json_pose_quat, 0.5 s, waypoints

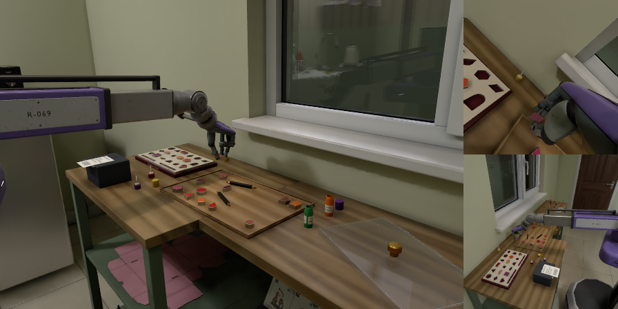R 759 288 74, 3 1 -100, 93 37 4, 16, tips 15 32 122, 24 63 123, 7 62 123, -8 31 76, -18 32 68. Base. Camera 307 -787 429, 40 87 -29, 90 -43 -3
{"arm": {"position": [0.759, 0.288, 0.074], "rotation": [0.012, 0.563, 0.826, 0.014], "gripper": 0.016, "thumb": [0.015, 0.032, 0.122], "index": [0.024, 0.063, 0.123], "middle": [0.007, 0.062, 0.123], "ring": [-0.008, 0.031, 0.076], "little": [-0.018, 0.032, 0.068]}, "base": [0.000, 0.000, 0.000]}

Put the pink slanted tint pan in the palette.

{"arm": {"position": [0.745, 0.392, 0.057], "rotation": [0.013, 0.606, 0.795, 0.017], "gripper": 0.001, "thumb": [0.015, 0.035, 0.121], "index": [0.024, 0.062, 0.123], "middle": [0.006, 0.061, 0.123], "ring": [-0.008, 0.030, 0.075], "little": [-0.017, 0.032, 0.068]}}
